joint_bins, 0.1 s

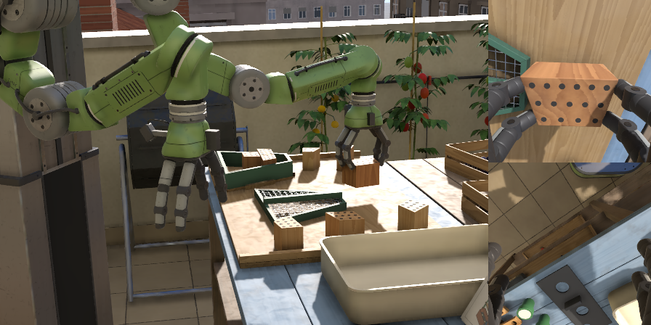R joints 6 -46 96 68 108 162 12, 397 -230 229, 0 0 -100, 0 100 0, 126, tips 18 -74 147, 18 74 147, -18 74 147, -18 -74 147. L joints 40 19 33 52 46 -129 -130, 477 529 115, 0 0 -100, 73 69 0, 81, tips 18 48 146, 18 -49 147, -18 -40 146, -18 41 146. Torso joints 785. Base. Camera 950 -1197 613, -41 87 -27, 91 42 -3

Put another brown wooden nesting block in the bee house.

128 128 128 128 128 128 128 255 128 128 128 128 128 128 128 128 128 128 128 128 132 118 143 130 138 114 144 134 128 128 128 128 128 128 128 128 128 128 128 128 128 128 128 128
